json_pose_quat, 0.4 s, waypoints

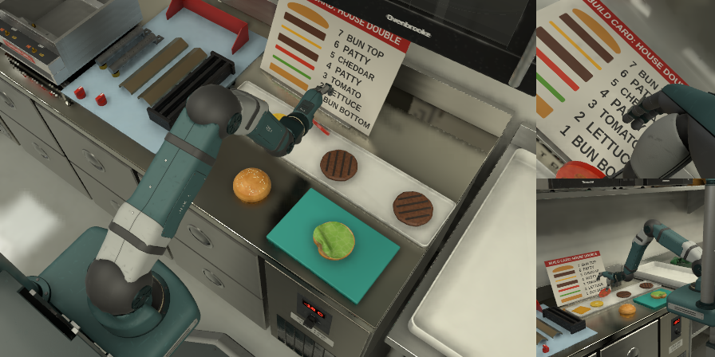R 770 50 102, 60 3 -80, 80 4 60, 83, tips 16 -2 125, 21 95 126, 4 96 126. Base. Camera -46 -446 1207, 42 35 -84, 61 -79 -3
{"arm": {"position": [0.770, 0.050, 0.102], "rotation": [0.221, 0.653, 0.687, 0.230], "gripper": 0.083, "thumb": [0.016, -0.002, 0.125], "index": [0.021, 0.095, 0.126], "middle": [0.004, 0.096, 0.126]}, "base": [0.000, 0.000, 0.000]}

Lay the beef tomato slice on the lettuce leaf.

{"arm": {"position": [0.769, 0.050, 0.102], "gripper": 0.075, "thumb": [0.016, 0.005, 0.125], "index": [0.021, 0.091, 0.126], "middle": [0.004, 0.093, 0.125]}}
